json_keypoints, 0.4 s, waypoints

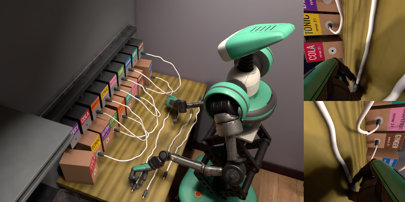R 423 -77 13, 6 -74 -68, 100 8 0, 5, tips 14 34 125, 15 64 127, 6 44 74, -10 40 66, -21 39 60. L 303 549 12, -9 74 -66, -99 -12 1, 6, tips 15 -32 124, 15 -62 126, 7 -43 74, -10 -40 66, -21 -39 60. Base. Camera -153 1120 1264, 39 -62 -68, -85 -53 0
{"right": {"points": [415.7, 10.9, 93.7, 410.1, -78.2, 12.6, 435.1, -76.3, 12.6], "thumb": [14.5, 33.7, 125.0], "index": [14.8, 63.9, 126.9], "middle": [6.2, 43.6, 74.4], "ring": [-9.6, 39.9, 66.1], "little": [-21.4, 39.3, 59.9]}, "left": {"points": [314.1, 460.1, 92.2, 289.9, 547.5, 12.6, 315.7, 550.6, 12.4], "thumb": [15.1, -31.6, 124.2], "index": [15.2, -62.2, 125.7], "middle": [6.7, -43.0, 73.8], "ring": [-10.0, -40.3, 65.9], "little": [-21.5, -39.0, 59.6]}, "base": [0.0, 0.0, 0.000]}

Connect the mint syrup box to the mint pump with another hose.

{"right": {"points": [411.4, 9.7, 96.7, 407.6, -79.2, 15.5, 427.6, -77.7, 15.4], "thumb": [19.6, 70.5, 105.9], "index": [22.9, 23.2, 104.9], "middle": [6.3, 43.8, 70.2], "ring": [-9.6, 39.9, 63.1], "little": [-20.5, 39.3, 56.7]}, "left": {"points": [310.6, 460.2, 97.0, 289.2, 547.9, 17.4, 309.0, 550.3, 17.2], "thumb": [19.0, -67.0, 107.2], "index": [22.4, -26.9, 106.7], "middle": [6.7, -43.0, 70.8], "ring": [-10.0, -40.3, 62.9], "little": [-20.5, -39.0, 56.6]}}
